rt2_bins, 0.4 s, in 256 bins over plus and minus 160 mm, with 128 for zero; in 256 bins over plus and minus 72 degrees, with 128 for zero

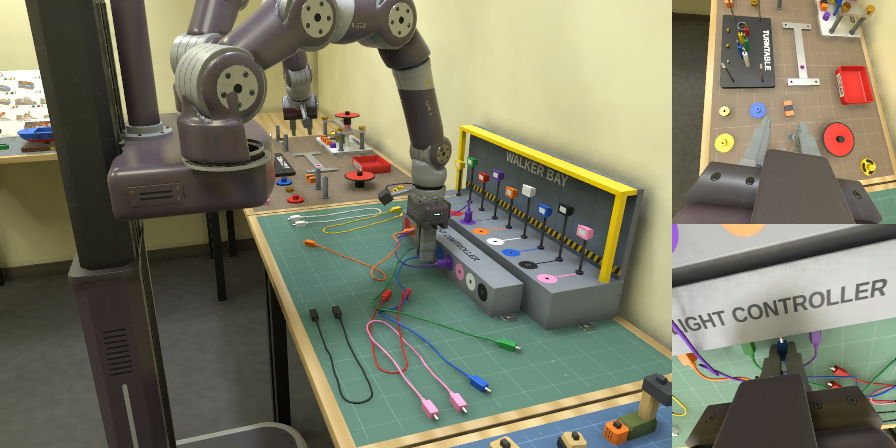R 463 -52 42, 0 0 -100, 0 -100 0, 12. L 346 559 186, 16 60 -78, 97 -23 3, 36. Base. Camera -3 -980 531, 26 89 -38, 96 -28 -1

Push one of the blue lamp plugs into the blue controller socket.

0 141 128 128 128 128 128 255 128 128 128 128 128 128 158 128 128 128
